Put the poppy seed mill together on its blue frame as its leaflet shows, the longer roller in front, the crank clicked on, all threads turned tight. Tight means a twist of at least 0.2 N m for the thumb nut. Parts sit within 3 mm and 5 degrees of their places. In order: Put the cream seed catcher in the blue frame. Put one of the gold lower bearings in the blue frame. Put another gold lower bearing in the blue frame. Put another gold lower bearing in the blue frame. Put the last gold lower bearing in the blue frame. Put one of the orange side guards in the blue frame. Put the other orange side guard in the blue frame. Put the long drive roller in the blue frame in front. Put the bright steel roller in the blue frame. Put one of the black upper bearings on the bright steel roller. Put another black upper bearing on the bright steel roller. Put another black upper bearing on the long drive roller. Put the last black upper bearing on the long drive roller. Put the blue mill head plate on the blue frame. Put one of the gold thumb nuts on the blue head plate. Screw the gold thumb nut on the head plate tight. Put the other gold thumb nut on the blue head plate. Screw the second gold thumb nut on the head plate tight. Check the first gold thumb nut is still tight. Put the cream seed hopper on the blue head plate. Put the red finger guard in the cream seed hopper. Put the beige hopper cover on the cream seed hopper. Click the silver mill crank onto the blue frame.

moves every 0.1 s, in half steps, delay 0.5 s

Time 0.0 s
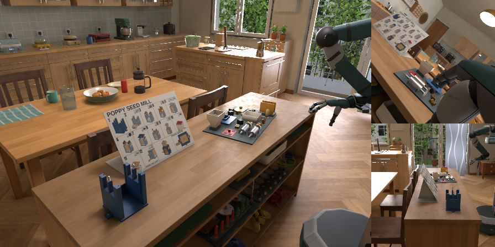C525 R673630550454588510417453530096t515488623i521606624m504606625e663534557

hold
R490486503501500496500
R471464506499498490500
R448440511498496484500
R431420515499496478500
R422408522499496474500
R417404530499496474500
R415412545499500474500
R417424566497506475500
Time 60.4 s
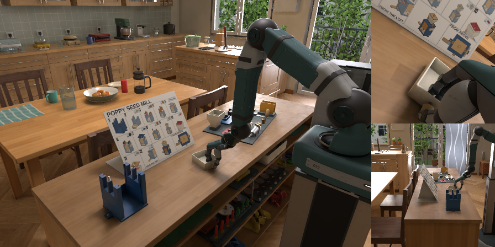C525 R531662492492600495444500583018t515529624i521562626m504563625e562522465

R500382500
R496374497
R489376494500498500500
R467398488500492500500
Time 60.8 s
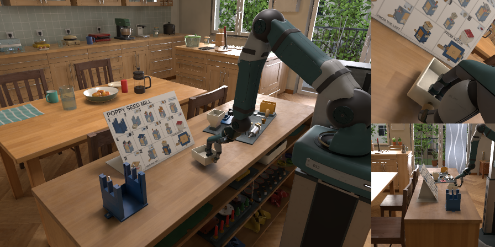C525 R531652492492600495444500583018t515529624i521562626m504563625e565514461

R446428479500488500500
R440460478500486500500
R450488481500488500500
R469498488
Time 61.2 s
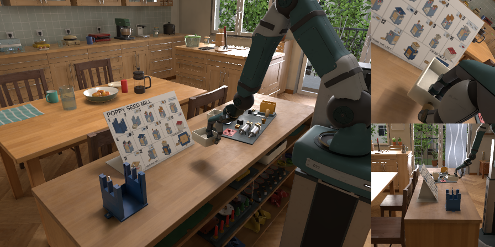C525 R531628492492600495444500583018t515529624i521562626m504563625e578495446

hold
hold
R500500500500500500500
R500500500t503517495
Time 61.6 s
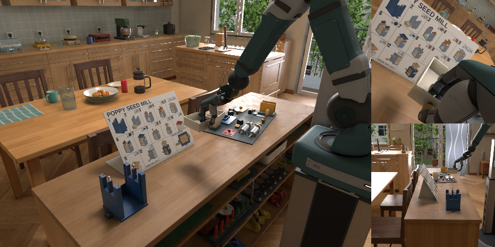C525 R522611488493600494438500578018t515529624i521562626m504563625e584488435

B500500501
B500500511
B500500528
R498500498 B500500544
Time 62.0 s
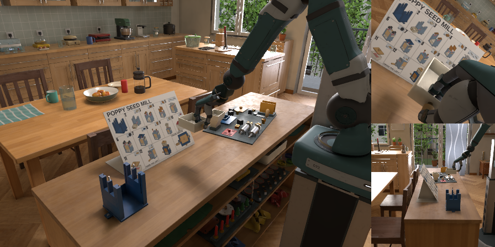C525 R518611487492600494435500576018t515529624i521562626m504563625e582488435

B500500552
B500500549
B500500537
B500500518
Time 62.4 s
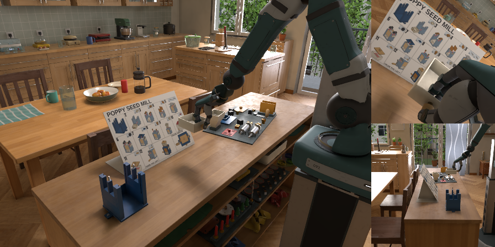C525 R517611486493600494435500576018t516529624i521562626m504563625e582488434

B505500504
R500498502 B515500499
B527500499
R499500496 B539500499
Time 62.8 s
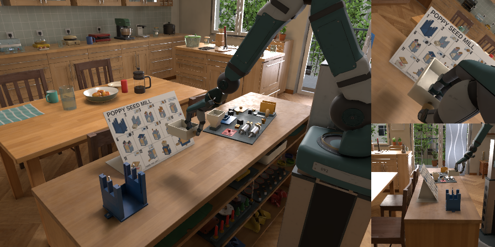C525 R509611470494600493424500566018t516529624i521562626m504563625e580488429

B549500499
B555500499
B560500499
B563500499
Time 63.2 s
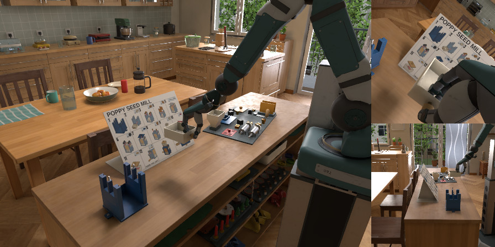C525 R506611465494600492422500563018t516529624i521562626m504563625e578488425

B563500500
B560500500
B555500500
B547500500
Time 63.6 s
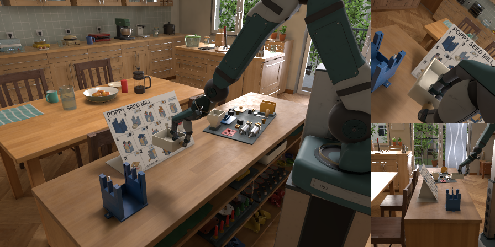C525 R495611447494600493423500563018t516529624i521562626m504563625e568488408

B537500500
B526500499
B514500499
B504500495
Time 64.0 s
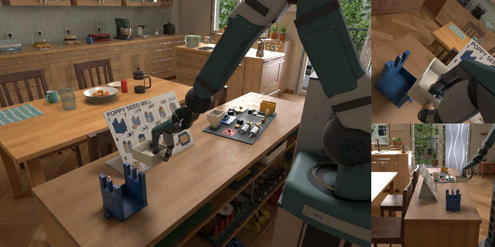C525 R481611424494600493423500563018t516529624i521562626m504563625e553488385

B500500481
B500500463
B500500451
R500500500 B500500449
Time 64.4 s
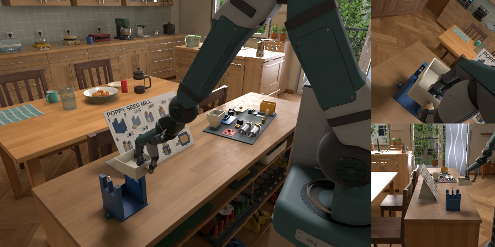C525 R472611410494600493423500563018t516529624i521562626m504563625e544488371

B500500457
B500500474
R498498498
R498498498
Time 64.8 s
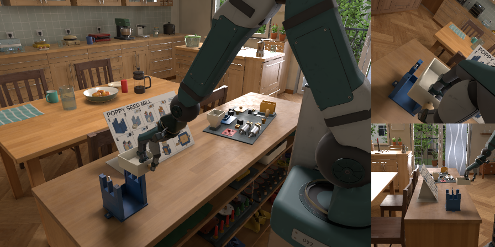C525 R474611416493600493426500568018t516529624i521562626m504563625e544488372

hold
hold
hold
R498498471500496500500
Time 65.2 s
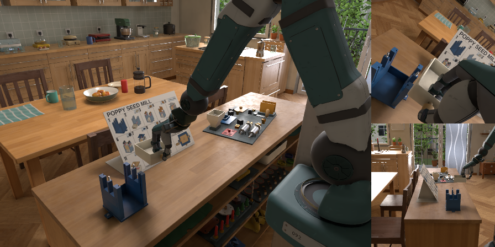C525 R482611429493600494436500577018t516529624i521562626m504563625e546488377

R494498439500490502500
R490504408501482504500
R488518394501478504500
R490560410500482502500
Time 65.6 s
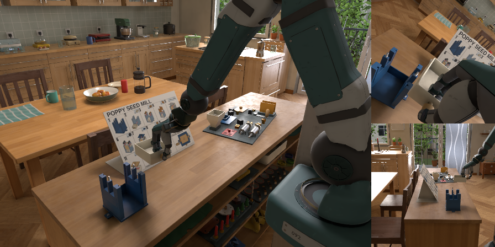C525 R482611429493600494435500576018t516529624i521562626m504563625e546488377

R490602436500488502500
R493626465500494502500
R496630485
R499622494
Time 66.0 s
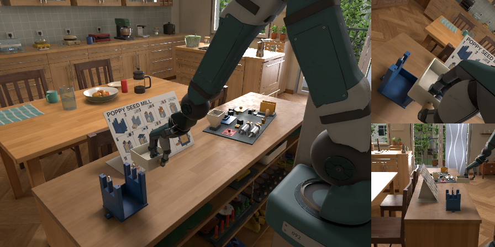C525 R480611417492599494430499571018t516529624i521562626m504563625e546487372

R501608496500500500500
R500582498
R500558500
R502528500t501516495m501495498
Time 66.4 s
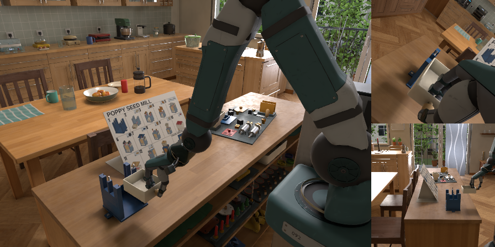C525 R479631403491599493423498564018t516529624i521562626m504563625e531495377

R502508500
hold
hold
R507504505504498501500
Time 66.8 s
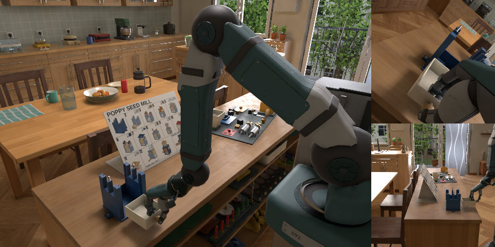C525 R478654402491599493423498563018t516529624i521562626m504563625e515515387

R515508510508496501500
R511506508
R504502503
hold
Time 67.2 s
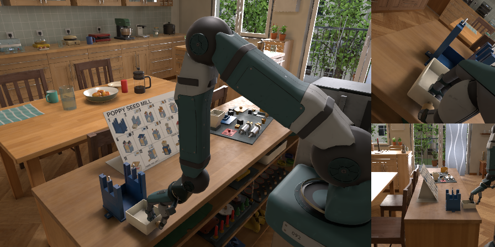C525 R479658402491599493423498563018t515530624i521562626m505563625e513518388

hold
R491498509500498498500
R484498516502498498500
R484500514
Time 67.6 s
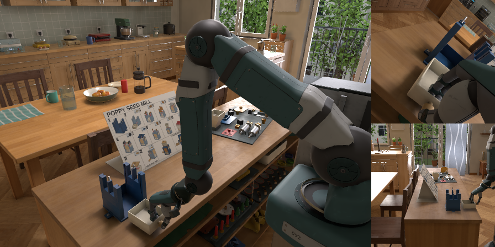C525 R480659404491600496422495562018t515530624i521562626m505563625e512520389

R491500509
R493498505
R493498505
R497500506
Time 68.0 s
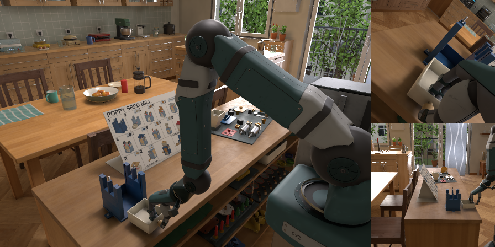C525 R479659405492600496421496561018t515530624i521562626m505563625e513520390

R503500506
R505500505
R505498505500500500500
R499498508
